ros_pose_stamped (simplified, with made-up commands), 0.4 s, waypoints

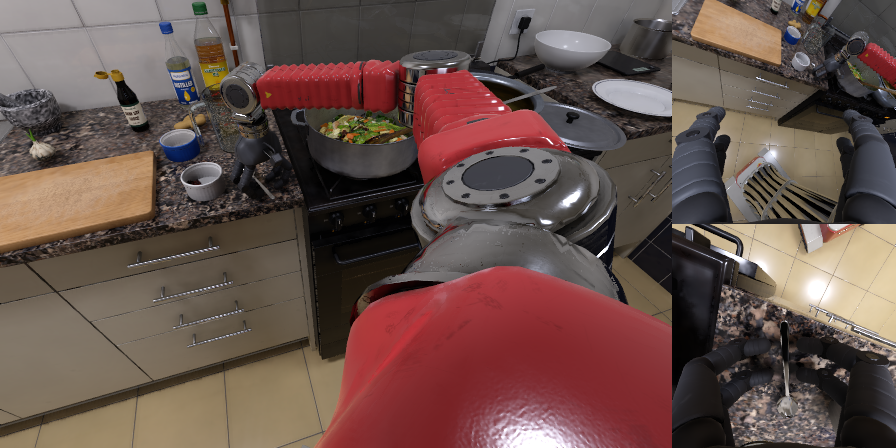R 485 -521 4, 0 0 -100, 39 92 0, 25, tips 18 -20 131, 18 20 131, -18 20 131, -18 -21 131. L 426 5 299, 31 -68 -67, -63 -67 40, 126, tips 18 74 147, 18 -74 147, -18 -74 147, -18 74 147. Camera 62 -72 494, 33 -62 -71, -88 -47 0
right_pose: {position: {x: 0.4854, y: -0.5212, z: 0.0039}, orientation: {x: 0.197, y: 0.980, z: 0.001, w: 0.001}}
right_gripper: {position: 0.0248}
right_thumb: {thumb_x: 0.0185, thumb_y: -0.0204, thumb_z: 0.1308}
right_index: {index_x: 0.0184, index_y: 0.0205, index_z: 0.1307}
right_middle: {middle_x: -0.0184, middle_y: 0.0204, middle_z: 0.1305}
right_ring: {ring_x: -0.0184, ring_y: -0.0206, ring_z: 0.1305}
left_pose: {position: {x: 0.4259, y: 0.0052, z: 0.2992}, orientation: {x: 0.873, y: -0.265, z: 0.269, w: 0.308}}
left_gripper: {position: 0.1261}
left_thumb: {thumb_x: 0.0184, thumb_y: 0.0740, thumb_z: 0.1466}
left_index: {index_x: 0.0184, index_y: -0.0741, index_z: 0.1465}
left_middle: {middle_x: -0.0184, middle_y: -0.0741, middle_z: 0.1465}
left_ring: {ring_x: -0.0184, ring_y: 0.0741, ring_z: 0.1465}

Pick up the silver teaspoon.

right_pose: {position: {x: 0.4852, y: -0.5190, z: -0.0050}, orientation: {x: 0.190, y: 0.982, z: 0.000, w: -0.001}}
right_gripper: {position: 0.0251}
right_thumb: {thumb_x: 0.0185, thumb_y: -0.0203, thumb_z: 0.1308}
right_index: {index_x: 0.0184, index_y: 0.0207, index_z: 0.1308}
right_middle: {middle_x: -0.0184, middle_y: 0.0207, middle_z: 0.1307}
right_ring: {ring_x: -0.0184, ring_y: -0.0200, ring_z: 0.1306}
left_pose: {position: {x: 0.4262, y: 0.0052, z: 0.2991}, orientation: {x: 0.873, y: -0.265, z: 0.269, w: 0.308}}
